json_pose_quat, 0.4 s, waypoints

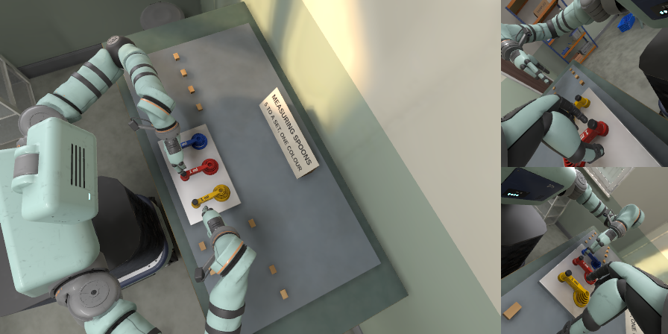R 470 -185 150, 0 0 -100, 1 100 0, 61, tips 13 -11 103, 13 89 104, 5 36 62. L 445 31 95, 0 0 -100, 0 100 0, 25, tips 13 -13 104, 13 -65 105, 6 -36 62. Base. Camera 478 -265 898, 19 24 -95, 90 -42 8
{"right": {"position": [0.470, -0.185, 0.150], "rotation": [0.000, -0.003, -1.000, -0.001], "gripper": 0.061, "thumb": [0.013, -0.011, 0.103], "index": [0.013, 0.089, 0.104], "middle": [0.005, 0.036, 0.062]}, "left": {"position": [0.445, 0.031, 0.095], "rotation": [0.001, -0.001, -1.000, 0.000], "gripper": 0.025, "thumb": [0.013, -0.013, 0.104], "index": [0.013, -0.065, 0.105], "middle": [0.006, -0.036, 0.062]}, "base": [0.000, 0.000, 0.000]}

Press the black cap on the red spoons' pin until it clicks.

{"right": {"position": [0.471, -0.185, 0.149], "rotation": [0.001, -0.003, -1.000, 0.000]}, "left": {"position": [0.449, 0.049, 0.102], "rotation": [-0.005, -0.001, -1.000, 0.002], "gripper": 0.046, "thumb": [0.013, 0.003, 0.104], "index": [0.013, -0.081, 0.105], "middle": [0.006, -0.037, 0.061]}}
